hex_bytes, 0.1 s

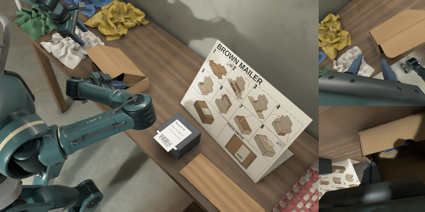R -144 997 816, 68 54 50, -58 -3 81, 2. L -301 905 987, 37 91 18, -7 22 -97, 53. Base. Camera 1094, 0 81 58, 100 0 0

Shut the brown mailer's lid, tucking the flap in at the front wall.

800800800800800800FFF88982480E7247759454F6800800800
